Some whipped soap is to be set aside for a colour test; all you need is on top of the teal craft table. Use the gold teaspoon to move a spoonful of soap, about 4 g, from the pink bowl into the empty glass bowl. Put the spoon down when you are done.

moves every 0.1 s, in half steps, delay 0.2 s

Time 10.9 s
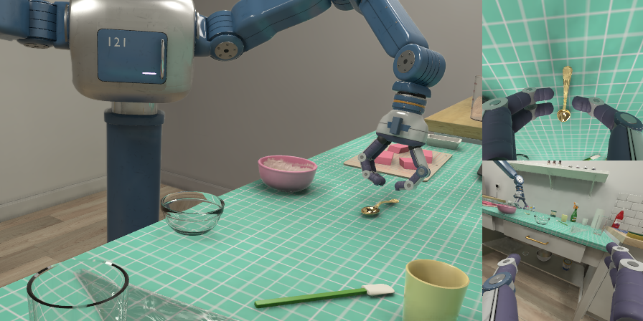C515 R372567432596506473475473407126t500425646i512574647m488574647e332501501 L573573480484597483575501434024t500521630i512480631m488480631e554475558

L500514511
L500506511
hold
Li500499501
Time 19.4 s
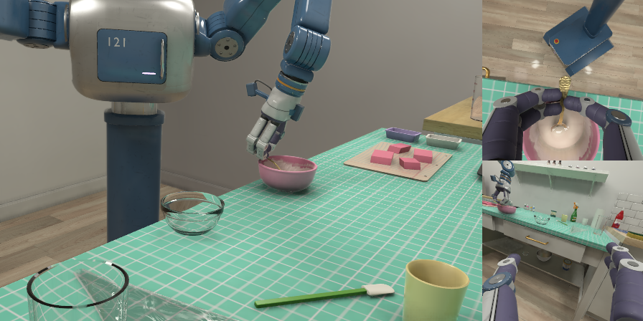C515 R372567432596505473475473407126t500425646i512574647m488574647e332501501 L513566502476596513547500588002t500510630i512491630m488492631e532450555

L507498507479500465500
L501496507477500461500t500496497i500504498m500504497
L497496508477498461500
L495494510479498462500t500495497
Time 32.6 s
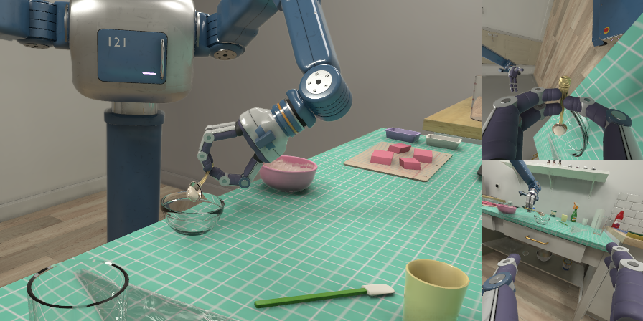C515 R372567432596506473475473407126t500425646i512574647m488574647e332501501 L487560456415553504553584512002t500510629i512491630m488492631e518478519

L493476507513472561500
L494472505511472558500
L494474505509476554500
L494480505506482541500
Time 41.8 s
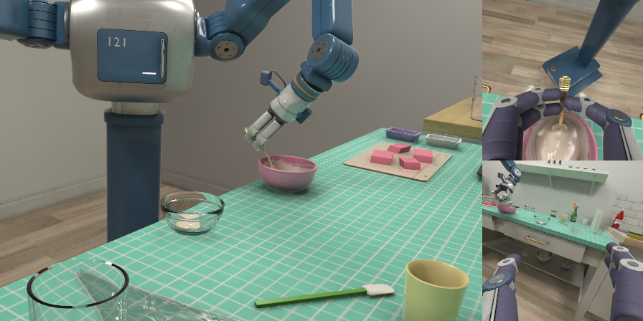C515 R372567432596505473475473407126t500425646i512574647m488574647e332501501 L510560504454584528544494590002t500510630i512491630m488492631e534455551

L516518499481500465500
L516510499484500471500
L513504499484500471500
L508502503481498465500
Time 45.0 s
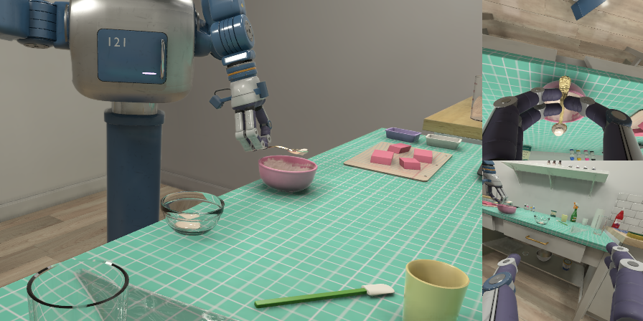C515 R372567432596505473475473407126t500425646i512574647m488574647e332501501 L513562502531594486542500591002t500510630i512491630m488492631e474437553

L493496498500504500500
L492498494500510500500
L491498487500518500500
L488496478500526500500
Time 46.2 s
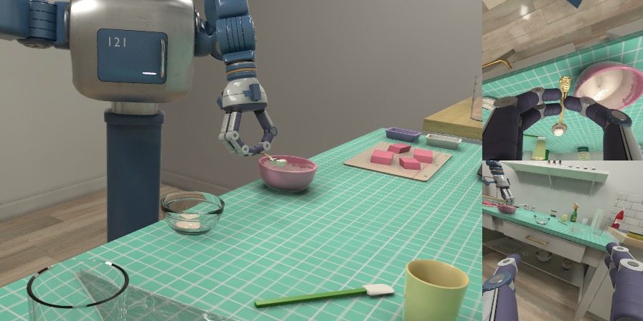C515 R372567432596505473475473407126t500425646i512574647m488574647e332501501 L507561485518594471586499551002t500510630i512491630m488492631e481438549

L480496458500548500500
L482496457500548500500
L483496458500546500500
L483496458499546501500
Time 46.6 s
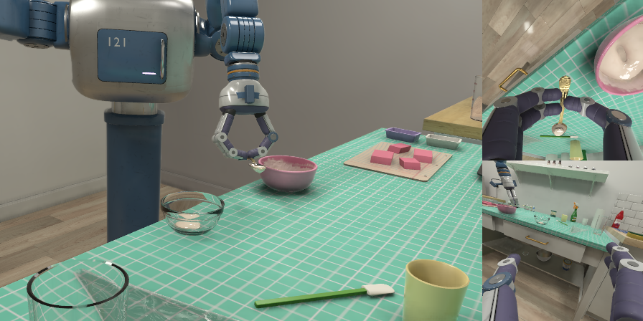C515 R372567432596505473475473407126t500425646i512574647m488574647e332501501 L504561475507594467598499519002t500510630i512491630m488492631e487440546

L485496457499548501500
L485498457500548500500
L485498457500546500500
L483496458499546501500
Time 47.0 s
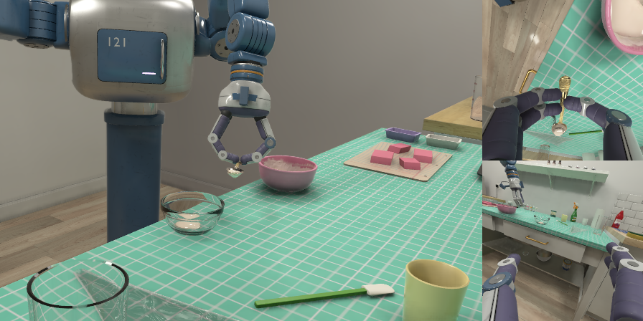C515 R372567432596505473475473407126t500425646i512574647m488574647e332501501 L501561465495594467599500485002t500510630i512491630m488492631e493443541

L486496461499544501500
L489498464499540501500
L490498471500534500500
L492496480499524499500
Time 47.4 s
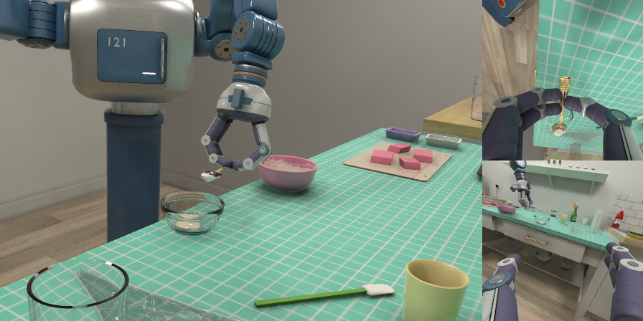C515 R372567432596505473475473407126t500425646i512574647m488574647e332501501 L497561456485594471589500454002t500510630i512491630m488492631e496448535

L495496488497516500500
L496496496499508501500
hold
hold
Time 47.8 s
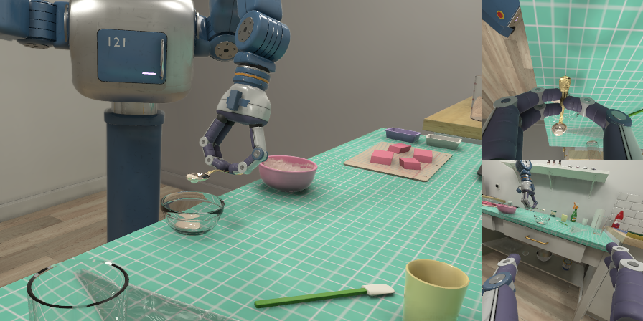C515 R372567432596505473475473407126t500425646i512574647m488574647e332501501 L496560452481594473582500443002t500510630i512491630m488492631e496450533

hold
hold
hold
hold
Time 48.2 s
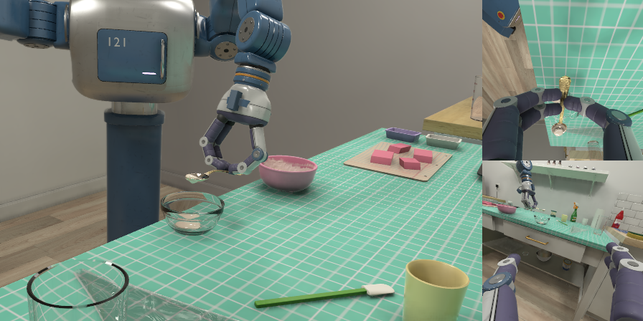C515 R372567432596505473475473407126t500425646i512574647m488574647e332501501 L496560452481594473582500443002t500510630i512491630m488492631e496450533

hold
L498498504505496506500
L496498507514492512500
L491500508526484522500
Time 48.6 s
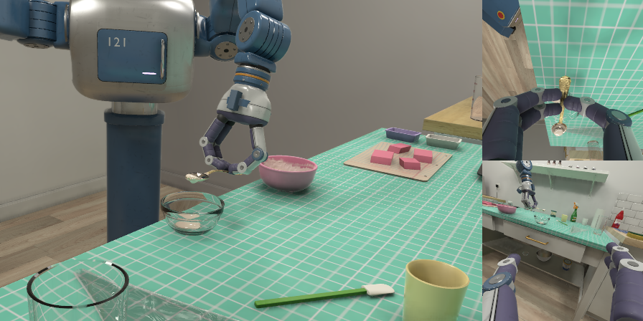C515 R372567432596505473475473407126t500425646i512574647m488574647e332501501 L496560452480594474583502444002t500510630i512491630m488492631e497451533

L487500509536478532500
L484500512542472540500
L484500512545470543500
L487502512541472547500
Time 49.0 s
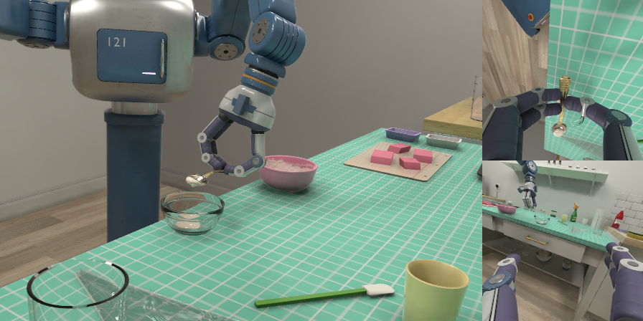C515 R372567432596505473475473407126t500425646i512574647m488574647e332501501 L493561454462592493586532462002t500510630i512491630m488492631e503457527

L488502511539472551500
L488502508535472552500
L488502508531472553500
L488496508528472556500
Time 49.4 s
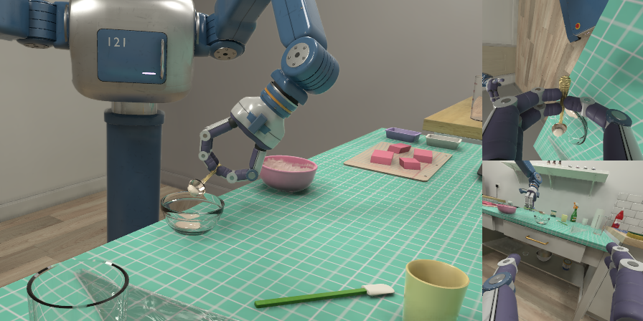C515 R372567432596506473475473407126t500425646i512574647m488574647e332501501 L490561456432573507573568494002t500510630i512491630m488492631e513471521

L490490507526472558500
L493482507520472560500
L493476507516472561500
L493472507513474559500
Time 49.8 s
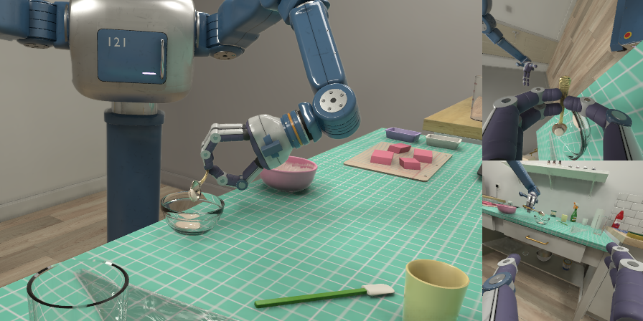C515 R372567432596505473475473407126t500425646i512574647m488574647e332501501 L487558456407537501537591521002t500510630i512491630m488492631e521483519

L493472507512476554500
L494480505507482540500
L496486504503488524500
L498482504
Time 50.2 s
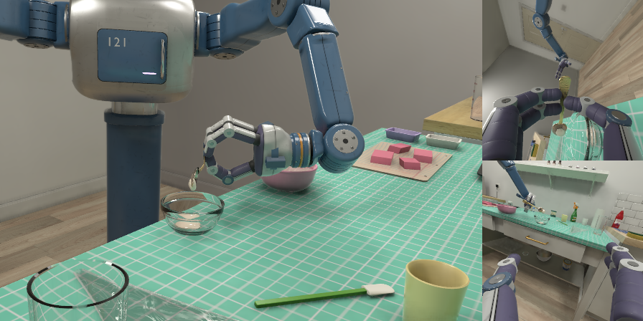C515 R372567432596505473475473407126t500425646i512574647m488574647e332501501 L485552456401501487496595532002t500510630i512491630m488492631e525490518

L500482506501498504500
L500504506
L498526504
L500506503
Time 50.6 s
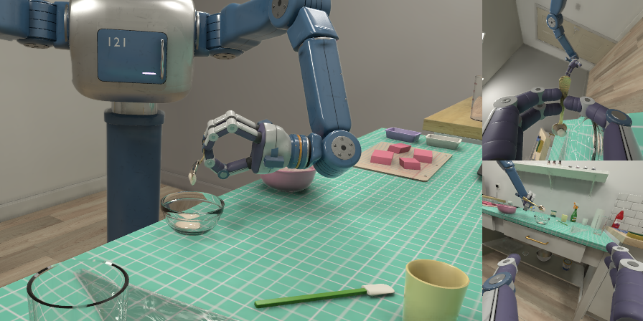C515 R372567432596505473475473407126t500425646i512574647m488574647e332501501 L485551456401495484490594532002t500510630i512491630m488492631e525490518

L500478503
L500490506500500497500
L500520506
L501516504
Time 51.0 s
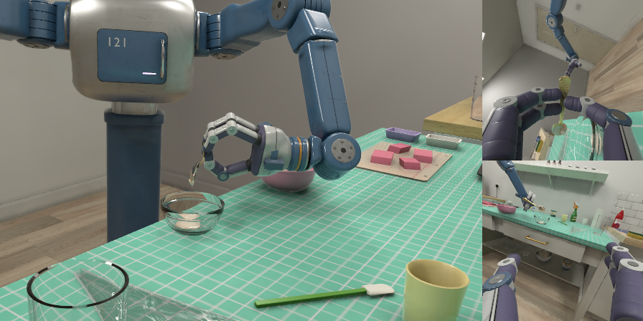C515 R372567432596505473475473407126t500425646i512574647m488574647e332501501 L485551456401496484491594532002t500510630i512491630m488492631e525490518

L500494503
L500486503
L500490506
hold
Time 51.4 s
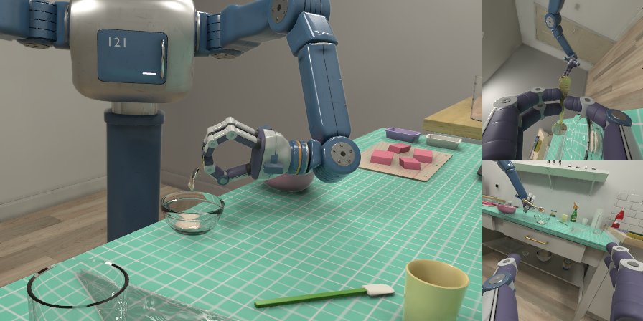C515 R372567432596505473475473407126t500425646i512574647m488574647e332501501 L485552456401496485491594533002t500510630i512491630m488492631e525491518

hold
hold
hold
hold
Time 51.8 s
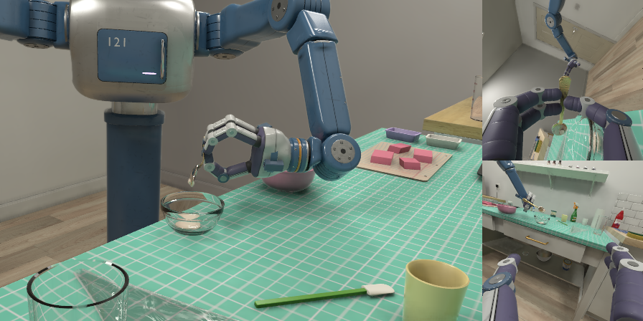C515 R372567432596506473475473407126t500425646i512574647m488574647e332501501 L485552456401496485491594533002t500510630i512491630m488492631e525490518

hold
hold
hold
hold
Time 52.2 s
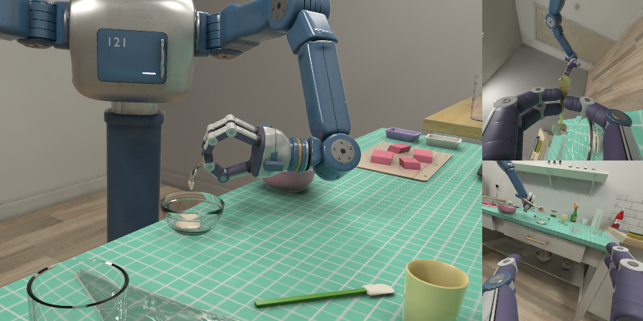C515 R372567432596505473475473407126t500425646i512574647m488574647e332501501 L485552456401496485491594533002t500510630i512491630m488492631e525490518

hold
hold
hold
hold
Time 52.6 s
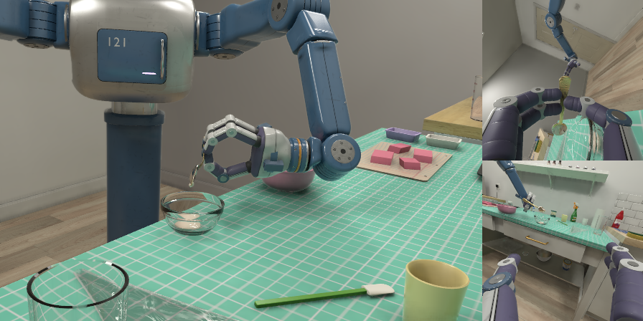C515 R372567432596505473475473407126t500425646i512574647m488574647e332501501 L485552456401496485491594533002t500510630i512491630m488492631e525490518

hold
hold
hold
hold
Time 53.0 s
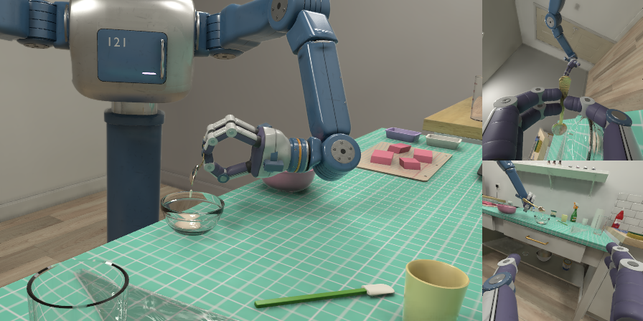C515 R372567432596505473475473407126t500425646i512574647m488574647e332501501 L485552456401496485491594533002t500510630i512491630m488492631e525490518

hold
hold
hold
hold
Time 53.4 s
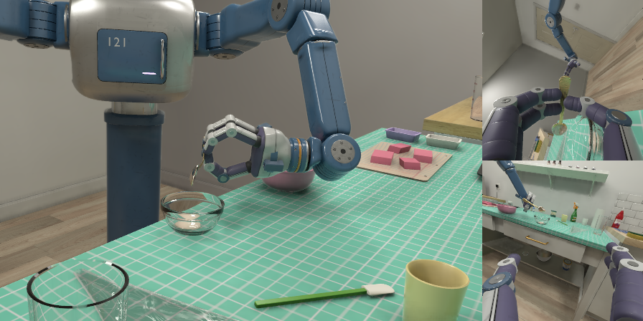C515 R372567432596505473475473407126t500425646i512574647m488574647e332501501 L485552456401496485491594533002t500510630i512491630m488492631e525490518

hold
L501500504497502494500
L501504504496504487500
L503508503495510474500
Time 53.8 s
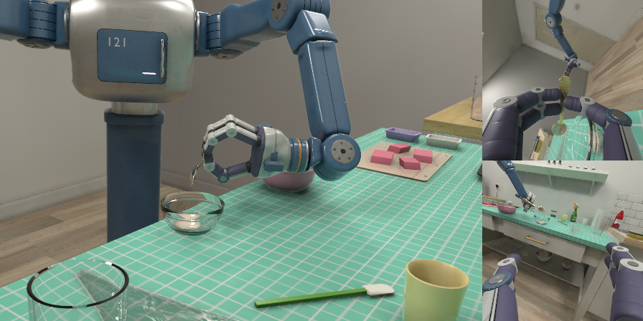C515 R372567432596505473475473407126t500425646i512574647m488574647e332501501 L485552456401498485493594532002t500510630i512491630m488492631e525490518

L506514503493516463500
L507518502489520453500
L506520503488520449500
L506518503485522446500
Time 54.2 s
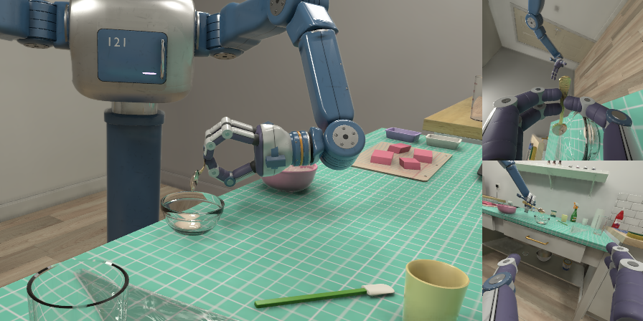C515 R372567432596505473475473407126t500425646i512574647m488574647e332501501 L486556456402521496519595526002t500510630i512491630m488492631e523486518

L507514502482524446500
L508508500478524444500
L507500502475524447500
L508496503472524449500
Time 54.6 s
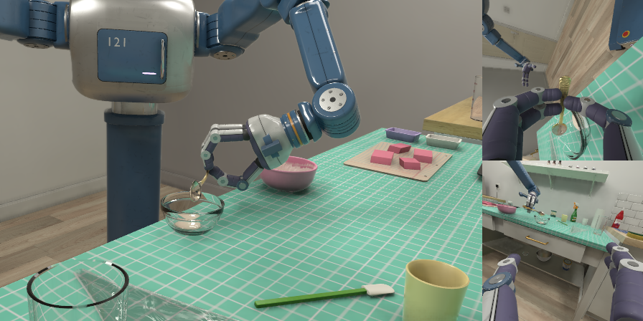C515 R372567432596505473475473407126t500425646i512574647m488574647e332501501 L488561456418557506558581508002t500510630i512491630m488492631e517477519

L511494503469526449500
L514492501468526454500
L514492498465524456500
L516492496463524458500
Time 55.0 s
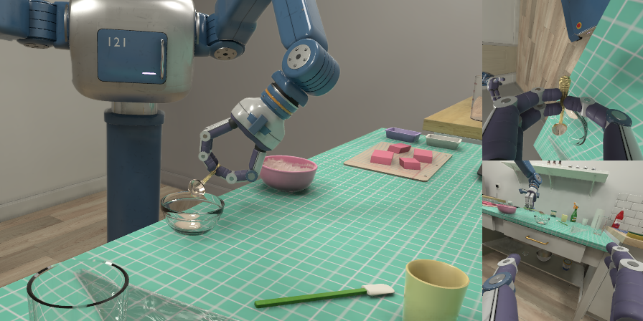C515 R372567432596505473475473407126t500425646i512574647m488574647e332501501 L491561455445584503581554479002t500510630i512491630m488492631e509464523

L519490496462526462500
L524492497463526463500
L533492494464526465500
L547494492475522474500i500502499
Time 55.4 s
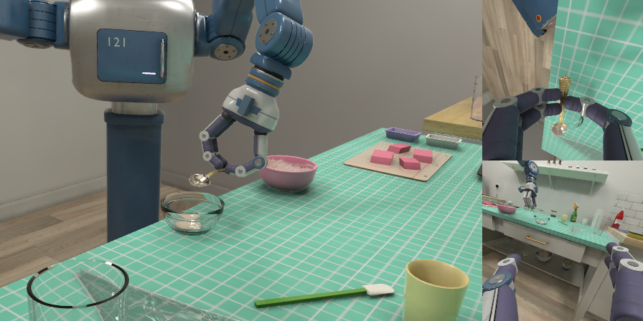C515 R372567432596505473475473407126t500425646i512574647m488574647e332501501 L496560453470594486586520453002t500510630i512491630m488492631e502454530

L563502491485516481500
L575518490496512487500
L578534490503508492500
L567550492503504494500
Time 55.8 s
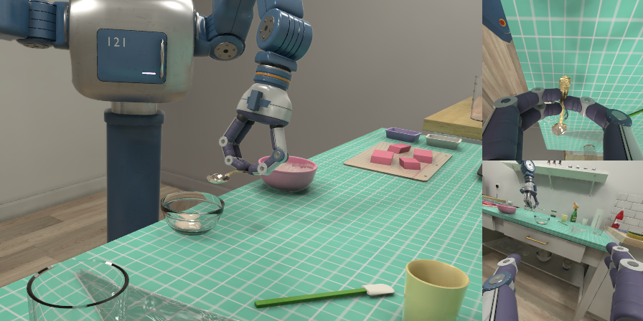C515 R372567432596505473475473407126t500425646i512574647m488574647e332501501 L509561450482596477580501440002t500510630i512491630m488492631e507454532

L552560498502502496500
L534554501
L518540502
L508528503
